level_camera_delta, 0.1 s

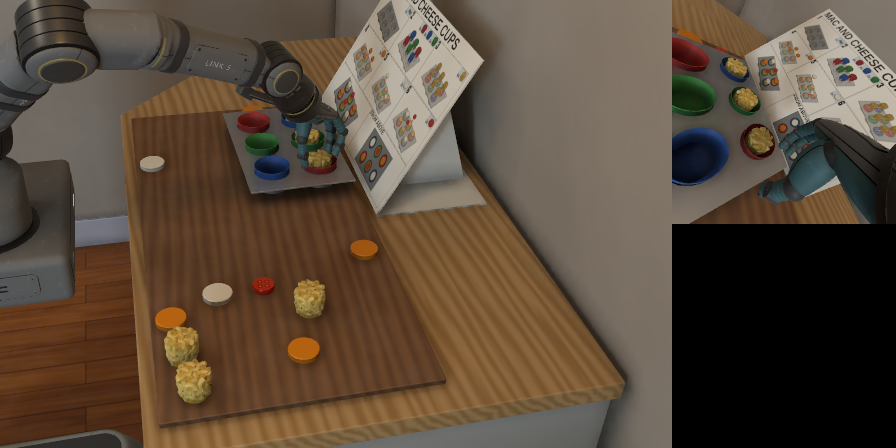R -9 703 1201, 0 100 0, 68 0 73, 49, tips 12 9 105, 18 70 105, 3 70 105. Base. Camera 788, 2 57 82, 100 -3 0

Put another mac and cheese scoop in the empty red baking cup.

R499497433500514500505t500498500i500502500m500502500 B500500500
